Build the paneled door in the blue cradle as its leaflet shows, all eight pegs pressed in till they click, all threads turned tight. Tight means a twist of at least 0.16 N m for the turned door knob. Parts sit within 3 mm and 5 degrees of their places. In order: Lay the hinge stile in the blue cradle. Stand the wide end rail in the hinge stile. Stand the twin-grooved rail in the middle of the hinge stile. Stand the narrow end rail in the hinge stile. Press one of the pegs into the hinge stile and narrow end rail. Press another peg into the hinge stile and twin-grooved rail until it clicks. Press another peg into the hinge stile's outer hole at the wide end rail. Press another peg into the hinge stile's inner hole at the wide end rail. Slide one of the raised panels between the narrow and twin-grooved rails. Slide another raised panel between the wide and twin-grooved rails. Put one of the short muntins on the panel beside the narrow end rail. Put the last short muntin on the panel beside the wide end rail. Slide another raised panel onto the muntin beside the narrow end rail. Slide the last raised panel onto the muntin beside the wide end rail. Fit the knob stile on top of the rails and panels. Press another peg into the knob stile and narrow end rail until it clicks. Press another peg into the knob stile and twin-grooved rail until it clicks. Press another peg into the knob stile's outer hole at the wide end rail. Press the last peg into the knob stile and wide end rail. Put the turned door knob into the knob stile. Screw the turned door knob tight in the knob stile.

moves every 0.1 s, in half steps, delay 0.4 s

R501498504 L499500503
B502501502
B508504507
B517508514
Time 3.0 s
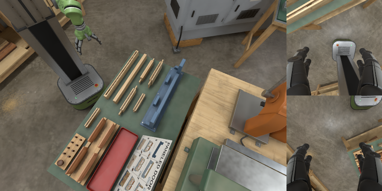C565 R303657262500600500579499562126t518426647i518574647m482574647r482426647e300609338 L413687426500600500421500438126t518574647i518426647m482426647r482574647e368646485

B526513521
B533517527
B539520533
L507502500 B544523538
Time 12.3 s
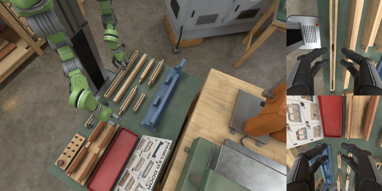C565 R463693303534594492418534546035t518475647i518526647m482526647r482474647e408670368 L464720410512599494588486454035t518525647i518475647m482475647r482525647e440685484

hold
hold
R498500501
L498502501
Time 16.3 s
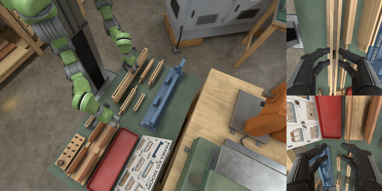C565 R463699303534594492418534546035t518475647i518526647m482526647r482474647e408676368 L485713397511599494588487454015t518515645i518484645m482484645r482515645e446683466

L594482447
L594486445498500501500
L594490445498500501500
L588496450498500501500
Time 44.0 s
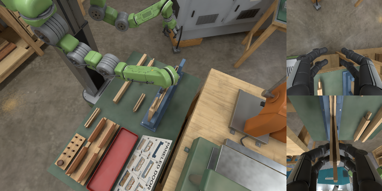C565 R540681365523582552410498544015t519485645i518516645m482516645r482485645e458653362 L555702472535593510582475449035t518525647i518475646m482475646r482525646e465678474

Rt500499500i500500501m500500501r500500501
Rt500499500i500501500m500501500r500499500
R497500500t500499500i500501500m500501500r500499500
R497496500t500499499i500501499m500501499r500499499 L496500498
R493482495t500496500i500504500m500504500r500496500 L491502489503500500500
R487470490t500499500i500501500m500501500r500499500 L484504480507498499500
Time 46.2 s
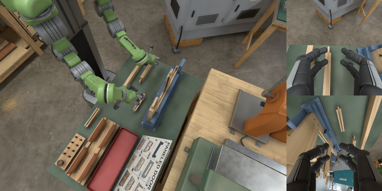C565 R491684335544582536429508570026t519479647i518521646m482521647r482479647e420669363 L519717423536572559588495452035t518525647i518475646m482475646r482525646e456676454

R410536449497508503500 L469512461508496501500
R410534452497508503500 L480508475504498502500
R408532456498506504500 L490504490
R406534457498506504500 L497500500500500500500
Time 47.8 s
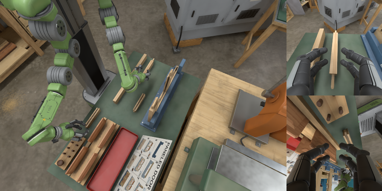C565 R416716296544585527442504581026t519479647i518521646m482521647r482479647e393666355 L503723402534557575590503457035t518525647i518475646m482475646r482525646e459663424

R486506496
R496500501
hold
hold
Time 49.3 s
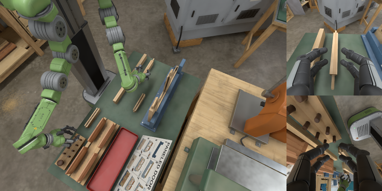C565 R401725289541587529442500581026t519479647i518521646m482521647r482479647e388666347 L503723402534557575590503457035t518525647i518475646m482475646r482525646e459663425

L503544510
L501540507t500497500i500502500m500503500r500498500
L499528506t500492500i500508500m500508500r500492500
L501516504t500488500i500511500m500511500r500489500
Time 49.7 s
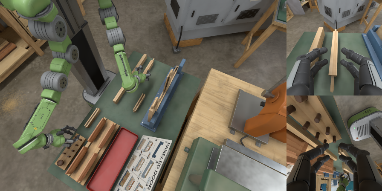C565 R401725289541587529442500581026t519479647i518521646m482521647r482479647e388666347 L504727403534557575590503457035t518525647i518475646m482475646r482525646e459667425

R500498503 Lt500497499i500504499m500505499r500496499
Lt500487494i500519492m500520491r500481492
Lt500475486i500535480m500536479r500466480
Lt500467480i500544470m500544469r500456470
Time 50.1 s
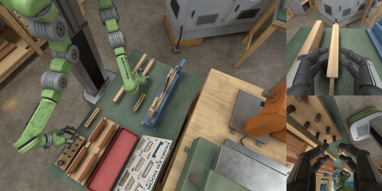C565 R401725289541587529442500581026t519479647i518521646m482521647r482479647e388666347 L505736404533557575591503458029t518522647i518477646m482478647r482523646e459673425

Li500542471m500543470r500457471
L497494503i500542472m500543471
L497474503t500469482r500458472
L500450503
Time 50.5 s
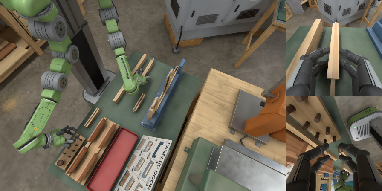C565 R401725289541587529442500581026t519479647i518521646m482521647r482479647e388666347 L505737404534557575590503457016t518516645i518484645m482484645r482516645e459674426

L500432503
L500428503
L498450501
hold
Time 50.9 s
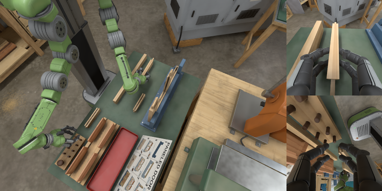C565 R401725289541587529442500581026t519479647i518521646m482521647r482479647e388666347 L505733404534557575590503457015t518515645i518484645m482484645r482515645e459673426

hold
hold
L508492504497498503500
L518482503492498506500
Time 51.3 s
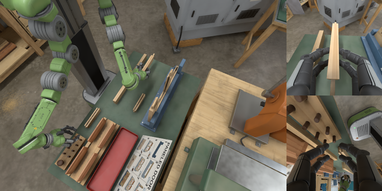C565 R401725289541587529442500581026t519479647i518521646m482521647r482479647e388666347 L505722404534558574590502457015t518515645i518484645m482485645r482515645e459663427

L530472502485500510500
L541464500479500512500
L553458499474498516500
L561452499471498518500
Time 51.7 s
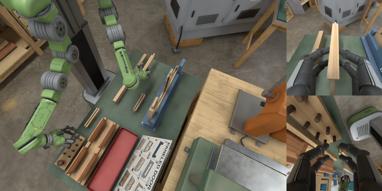C565 R401725289541587529442500581026t519479647i518521646m482521647r482479647e388666347 L506721404532559574591503458015t518515645i518484645m482485645r482515645e459662427

L562452501468500518500
L558454502468500518500
L552456504468500518500
L550456508465500518500
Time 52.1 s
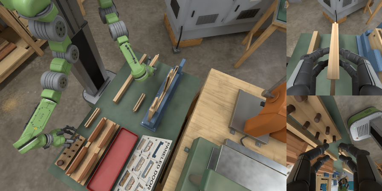C565 R401725289541587529442500581026t519479647i518521646m482521647r482479647e388666347 L514715403526571565590505458015t518515645i518484645m482485645r482515645e464660431

L544460510465498518500
L541462513467498516500
L538462513467500516500
L537462514467500516500
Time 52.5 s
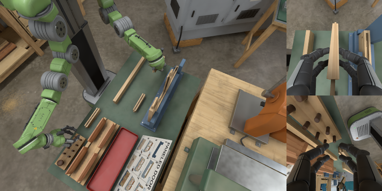C565 R401725289541587529442500581026t519479647i518521646m482521647r482479647e388666347 L528705403513589543590508456015t518515645i518484645m482485645r482515645e472657436

L538462515466500515500
L537464517464500516500
L537464517464500516500
L539462517466500515500
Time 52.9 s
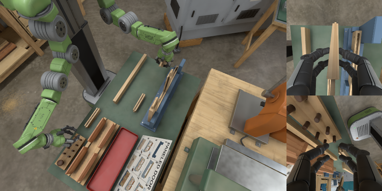C565 R401725289541587529442500581026t519479647i518521646m482521647r482479647e388666347 L536697404500598520589509455015t518515645i518484645m482485645r482515645e479654442

L544462516466498515500
L545462515466498515500
L548464515464500513500
L550464514464500513500
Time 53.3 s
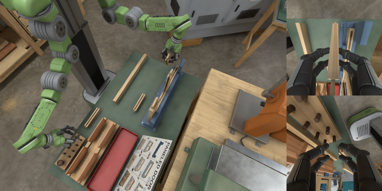C565 R401725289541587529442500581026t519479647i518521646m482521647r482479647e388666347 L544689406488599494588508453015t518515645i518484645m482485645r482515645e488651448

L546468512469500512500
L539472510475500510500
L528478506479500506500
L517484505487498503500
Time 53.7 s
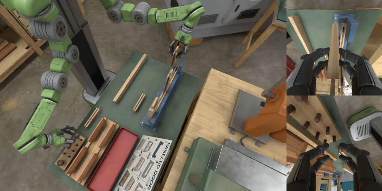C565 R401725289541587529442500581026t519479647i518521646m482521647r482479647e388666347 L554682408477592469587505451015t518515645i518484645m482485645r482515645e498647454

L507492505
L501496504497500500500
hold
hold
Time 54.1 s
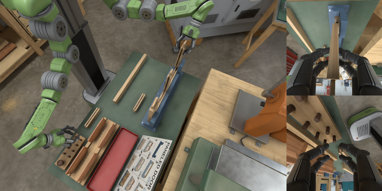C565 R401725289541587529442500581026t519479647i518521646m482521647r482479647e388666347 L562677409471584455587503450015t518515645i518484645m482485645r482516645e508645458

hold
L498502501
L500506500498498501500
L502508499
L501510502498500501500
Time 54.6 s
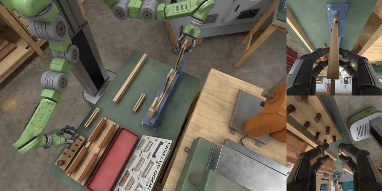C565 R401725289541587529442500581026t519479647i518521646m482521647r482479647e388666347 L563676409470583452587502450015t518515645i518484645m482485645r482515645e510645459

L500510503
L498510504
L497510503
L497510503
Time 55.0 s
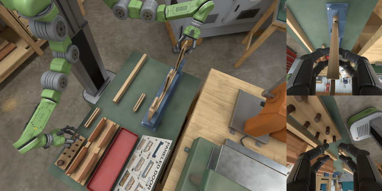C565 R401725289541587529442500581026t519479647i518521646m482521647r482479647e388666347 L563677408470582451587502451015t518515645i518484645m482485645r482515645e510647459

L498510501
L500510503
L498508504
L498510504
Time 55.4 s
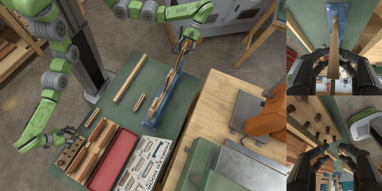C565 R401725289541587529442500581026t519479647i518521646m482521647r482479647e388666347 L563680408470582451587503451015t519515645i518484645m482485645r482515645e510648459

L500510503
L500510503
L497508503
L497510503
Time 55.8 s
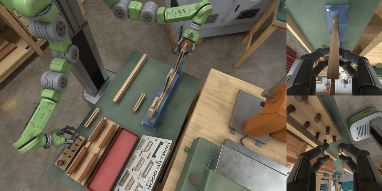C565 R401725289541587529442500581026t519479647i518521646m482521647r482479647e388666347 L563682408470582451587503451015t519515645i518484645m482485645r482515645e510650459

L498510501
L500510503
L498508504
L498506504
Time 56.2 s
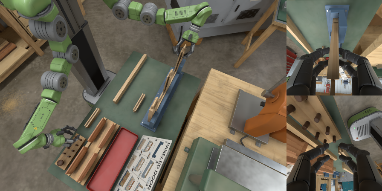C565 R401725289541587529442500581026t519479647i518521646m482521647r482479647e388666347 L563685408470582451587503451015t519515645i518484645m482485645r482515645e510652459

hold
hold
R503506503t500501500i500499500m500499500r500501500 Lt500484493i500524489m500525489r500476489
R504514505t500504499i500495499m500493498r500507498 Lt501500500i500501500m500501500r500499500
